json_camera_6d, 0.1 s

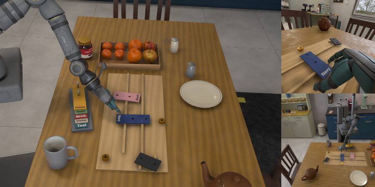R -101 48 1423, 51 50 70, 35 62 -70, 43, tips 13 1 105, 13 78 105, 5 36 62. Base. Camera 1027, 5 -76 -64
{"arm": {"position": [-0.101, 0.048, 1.423], "rotation": [0.788, -0.600, -0.139, 0.350, 0.622, -0.701], "gripper": 0.043, "thumb": [0.013, 0.001, 0.105], "index": [0.013, 0.078, 0.105], "middle": [0.005, 0.036, 0.062]}, "base": [0.000, 0.000, 0.000]}

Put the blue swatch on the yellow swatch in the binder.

{"arm": {"position": [-0.060, 0.064, 1.415], "rotation": [0.826, -0.497, -0.266, 0.141, 0.639, -0.756], "gripper": 0.043, "thumb": [0.012, 0.001, 0.105], "index": [0.013, 0.078, 0.105], "middle": [0.005, 0.036, 0.062]}, "base": [0.000, 0.000, 0.000]}
